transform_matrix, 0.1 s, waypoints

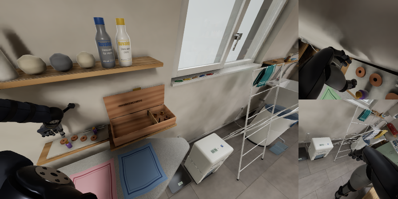R 334 -511 1442, 0 0 -100, 100 0 0, 96, tips 15 -12 123, 21 106 124, 4 106 125, -13 107 122, -28 104 102. L 233 685 1077, -1 3 -100, 19 -98 -3, 44, tips 15 -17 125, 24 -76 125, 6 -77 125, -10 -40 66, -21 -39 60. Base. Head 26 34. Camera 129 38 1581, 74 36 -56, 44 -90 0
right matrix: 0.000 1.000 0.000 0.334 1.000 0.000 0.001 -0.511 0.001 0.000 -1.000 1.442; gripper: 0.096; thumb: 0.015 -0.012 0.123; index: 0.021 0.106 0.124; middle: 0.004 0.106 0.125; ring: -0.013 0.107 0.122; little: -0.028 0.104 0.102
left matrix: 0.981 0.193 -0.010 0.233 0.193 -0.981 0.031 0.685 -0.004 -0.032 -0.999 1.077; gripper: 0.044; thumb: 0.015 -0.017 0.125; index: 0.024 -0.076 0.125; middle: 0.006 -0.077 0.125; ring: -0.010 -0.040 0.066; little: -0.021 -0.039 0.060
base: 0.000 0.000 0.000
head: 0.451 0.599

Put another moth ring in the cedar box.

right matrix: 0.000 1.000 0.000 0.335 1.000 0.000 0.000 -0.511 0.000 0.000 -1.000 1.441
left matrix: 0.991 0.133 -0.001 0.230 0.133 -0.990 0.037 0.697 0.004 -0.037 -0.999 1.040; ring: -0.010 -0.040 0.065
base: 0.000 0.000 -0.001
head: 0.433 0.612
